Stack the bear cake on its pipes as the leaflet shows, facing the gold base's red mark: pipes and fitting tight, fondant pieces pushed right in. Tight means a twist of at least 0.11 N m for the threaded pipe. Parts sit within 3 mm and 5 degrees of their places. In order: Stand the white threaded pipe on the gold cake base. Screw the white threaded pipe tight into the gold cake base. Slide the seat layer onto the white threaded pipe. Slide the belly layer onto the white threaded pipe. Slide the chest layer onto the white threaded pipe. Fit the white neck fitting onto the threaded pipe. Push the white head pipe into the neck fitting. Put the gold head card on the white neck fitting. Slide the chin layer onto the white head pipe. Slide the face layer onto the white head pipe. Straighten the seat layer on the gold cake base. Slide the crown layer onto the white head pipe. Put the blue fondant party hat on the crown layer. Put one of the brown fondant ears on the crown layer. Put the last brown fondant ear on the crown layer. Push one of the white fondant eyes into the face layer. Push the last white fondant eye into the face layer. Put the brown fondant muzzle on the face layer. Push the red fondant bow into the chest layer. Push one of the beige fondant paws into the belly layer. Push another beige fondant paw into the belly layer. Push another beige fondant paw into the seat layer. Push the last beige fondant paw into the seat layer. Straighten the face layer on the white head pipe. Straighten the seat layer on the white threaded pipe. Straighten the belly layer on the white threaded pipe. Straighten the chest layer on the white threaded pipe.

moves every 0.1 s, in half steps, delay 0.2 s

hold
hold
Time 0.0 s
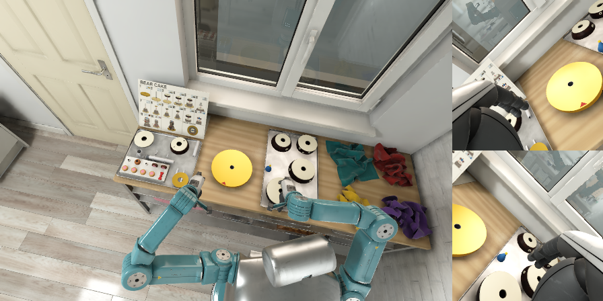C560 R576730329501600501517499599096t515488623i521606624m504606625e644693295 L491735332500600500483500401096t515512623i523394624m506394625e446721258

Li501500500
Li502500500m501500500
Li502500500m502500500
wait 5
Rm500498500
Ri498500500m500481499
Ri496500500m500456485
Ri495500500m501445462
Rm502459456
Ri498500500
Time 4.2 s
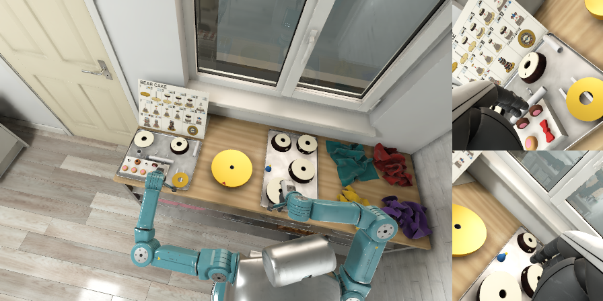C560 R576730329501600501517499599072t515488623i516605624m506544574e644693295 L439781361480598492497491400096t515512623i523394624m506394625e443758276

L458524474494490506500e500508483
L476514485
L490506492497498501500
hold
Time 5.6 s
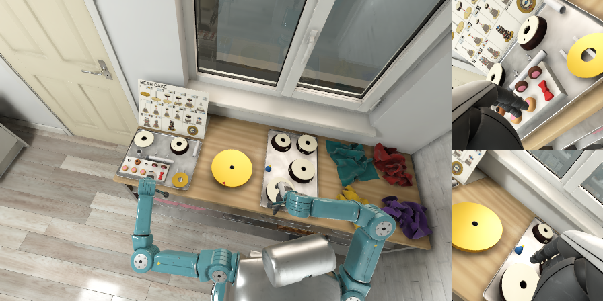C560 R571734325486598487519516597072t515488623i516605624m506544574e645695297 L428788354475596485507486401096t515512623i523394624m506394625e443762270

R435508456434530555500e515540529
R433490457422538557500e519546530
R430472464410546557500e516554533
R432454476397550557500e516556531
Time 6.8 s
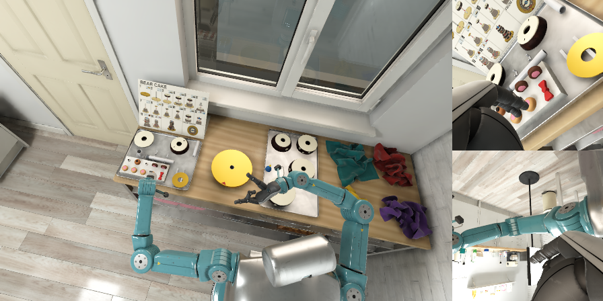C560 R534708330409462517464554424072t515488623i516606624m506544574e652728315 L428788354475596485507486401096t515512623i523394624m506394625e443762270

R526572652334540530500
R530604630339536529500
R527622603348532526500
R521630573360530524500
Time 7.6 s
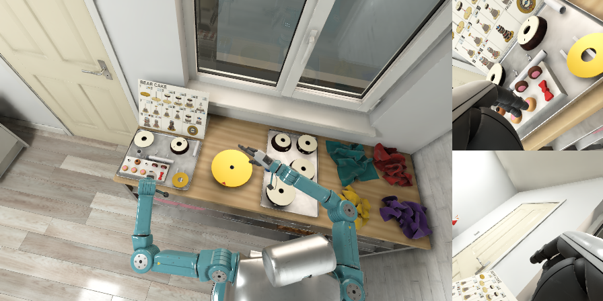C560 R543745382437563546449422536072t515488623i516606624m506544574e648749318 L428788354475596485507486401096t515512623i523394624m506394625e443762270

R505588480418522505500
R504572476431518503500
R505556474444514501500e494508500
R504542476455510501500
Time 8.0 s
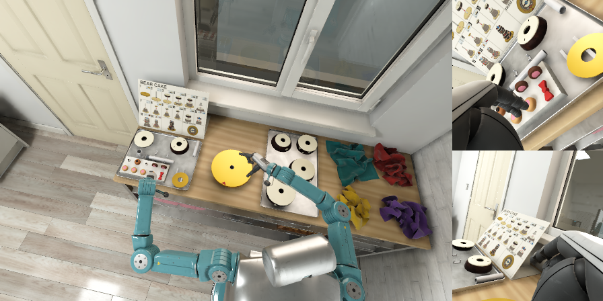C560 R545769378436577502466470589072t515488623i516606624m506544574e644757318 L428788354475596485507486401096t515512623i523394624m506394625e443762270

R500530481468508499500
R500518489481506500500
hold
hold
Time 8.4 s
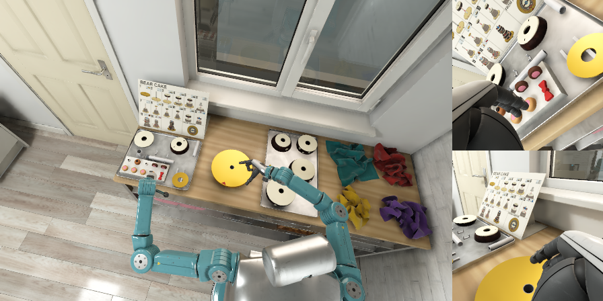C560 R545778373435575484474498596072t515488623i516606624m506544574e643758318 L428788354475596485507486401096t515512623i523394624m506394625e443762270

R500500500
hold
Rt500502500i500499500 Lt500499500i500505501m500502500
R500502500t500505501i500496501 Lt500493501i500510501m500507500
R500504500t500505501i500496501 Lt500488501i501514501m500512500
R500510500500498500500t500508501i500491501 Lt500485501i501512500m500512500
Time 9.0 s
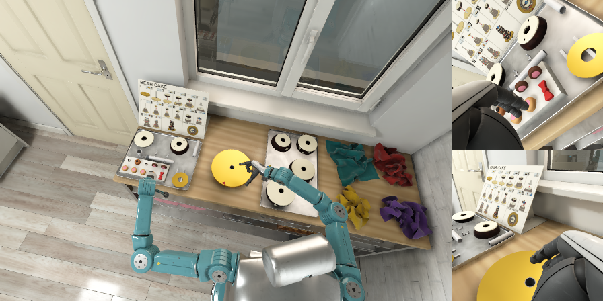C560 R545778373435574483474500597070t515489623i516604624m506544574e643758318 L428788354475596485507486401096t515511623i523398625m506395625e443762270

R500514500t500507501 Lt500487500i500511500m500512500
R500518500t500506500i499494500 Lt500488500i500511500m500512500
R500518500t500504500i500495500 Lt500487500i500511500m500512500
R500520500t500504500i500494500 Lt500487500i500511500m500512500
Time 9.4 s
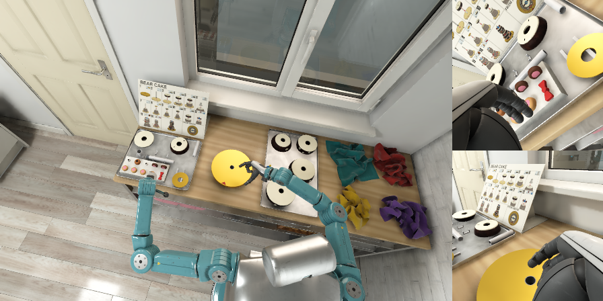C560 R545780373435574483474500596058t515497625i516596625m506544574e643759318 L428788354475596485507486401071t515496624i524412626m506408625e443762270

R500520500t500505500i500494500 Lt500489500i500512500m500512500
R500520500t500505500i500494500 Lt500491500i500505500m500512500
R500520500t500504500i500494500 Lt500497500i500506500m500505500
R500520500t500504500i500494500 Lt500497500i500503500m500504500
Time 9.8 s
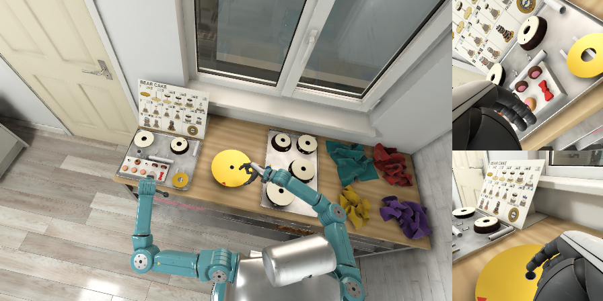C560 R545785373435574483474500596048t515503624i515588625m506544574e643762317 L428788354475596485507486401039t515480624i524428626m506425625e443762270

R500520500t500504500i500495500 Lt500499500i500502500
R500520500t500504500i500495500 Lt501484496i499508498m500509497
R500520500t500504500i500495500 Lt500498500i500501500m501501500
R500520500t500504500i500495500 Li500499500
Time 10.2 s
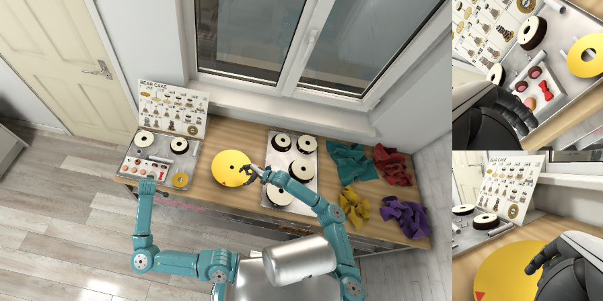C560 R545788373435574482474500596041t515507624i515582625m506544574e643764317 L428788354475596485507486401031t515477625i524431626m506431625e443762270

R500520500t500504500i500495500
R500520500t500504500i500495500
R500518500t500504500i500495500e500502500
R500518500t500504500i500495500
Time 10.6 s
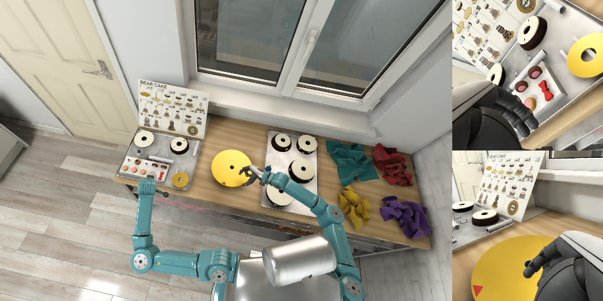C560 R545793373435574483474500596034t515512624i516576625m506544574e643766316 L428788354475596485507486401027t515474624i524432625m507432625e443762270

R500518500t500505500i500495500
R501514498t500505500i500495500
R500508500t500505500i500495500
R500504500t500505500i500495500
